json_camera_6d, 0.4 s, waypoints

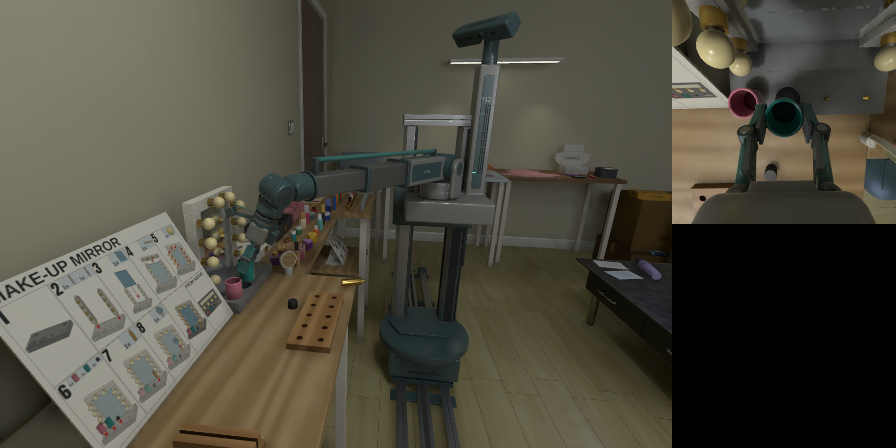R -244 110 970, -42 85 33, 14 -29 95, 40. Base. Camera 492, 1 -96 -29
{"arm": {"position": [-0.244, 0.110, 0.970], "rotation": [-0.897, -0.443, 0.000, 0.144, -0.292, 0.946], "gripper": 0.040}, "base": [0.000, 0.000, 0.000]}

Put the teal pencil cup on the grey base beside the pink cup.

{"arm": {"position": [-0.257, 0.121, 0.982], "rotation": [-0.892, -0.451, 0.002, 0.152, -0.296, 0.943], "gripper": 0.036}, "base": [0.000, 0.000, 0.000]}
